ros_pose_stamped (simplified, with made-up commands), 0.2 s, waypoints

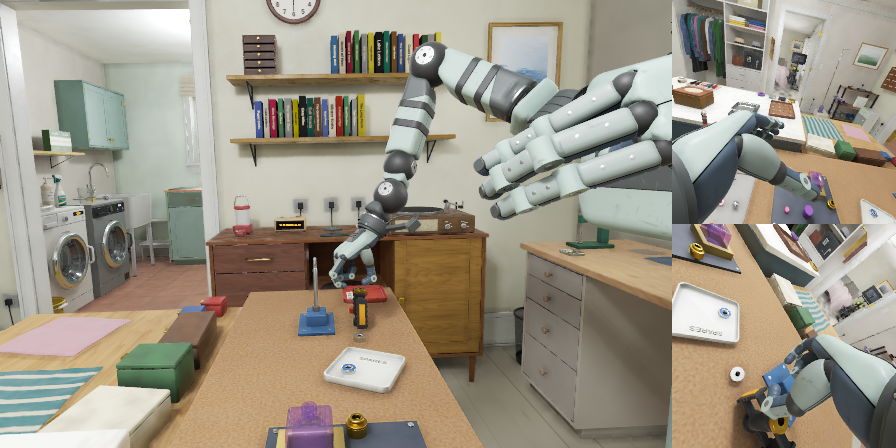R 429 -318 95, -1 7 -100, 97 24 1, 21, tips 13 16 91, 14 63 92, 5 36 63, -8 34 55. L 419 220 330, 29 -83 -48, -95 -31 -4, 81, tips 13 10 103, 18 -89 104, 3 -89 105, -11 -90 102. Base. Camera 593 450 338, -17 -98 -14, -99 17 -2
right_pose: {position: {x: 0.4293, y: -0.3176, z: 0.0952}, orientation: {x: -0.614, y: -0.788, z: -0.025, w: 0.025}}
right_gripper: {position: 0.0210}
right_thumb: {thumb_x: 0.0132, thumb_y: 0.0159, thumb_z: 0.0906}
right_index: {index_x: 0.0136, index_y: 0.0626, index_z: 0.0916}
right_middle: {middle_x: 0.0050, middle_y: 0.0365, middle_z: 0.0625}
right_ring: {ring_x: -0.0082, ring_y: 0.0342, ring_z: 0.0549}
left_pose: {position: {x: 0.4187, y: 0.2201, z: 0.3304}, orientation: {x: 0.689, y: -0.516, z: 0.422, w: 0.285}}
left_gripper: {position: 0.0806}
left_thumb: {thumb_x: 0.0126, thumb_y: 0.0103, thumb_z: 0.1033}
left_index: {index_x: 0.0178, index_y: -0.0890, index_z: 0.1043}
left_middle: {middle_x: 0.0034, middle_y: -0.0895, middle_z: 0.1053}
left_ring: {ring_x: -0.0106, ring_y: -0.0901, ring_z: 0.1021}
base: {forward: 0.0000, left: 0.0000, turn_left: 0.000}

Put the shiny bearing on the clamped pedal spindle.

right_pose: {position: {x: 0.4459, y: -0.2666, z: 0.0901}, orientation: {x: -0.585, y: -0.811, z: -0.017, w: 0.017}}
right_gripper: {position: 0.0213}
right_thumb: {thumb_x: 0.0132, thumb_y: 0.0157, thumb_z: 0.0907}
right_index: {index_x: 0.0134, index_y: 0.0628, index_z: 0.0918}
right_middle: {middle_x: 0.0050, middle_y: 0.0365, middle_z: 0.0626}
right_ring: {ring_x: -0.0082, ring_y: 0.0342, ring_z: 0.0550}
left_pose: {position: {x: 0.4188, y: 0.2201, z: 0.3304}, orientation: {x: 0.688, y: -0.516, z: 0.423, w: 0.285}}
base: {forward: 0.0001, left: 0.0000, turn_left: 0.000}
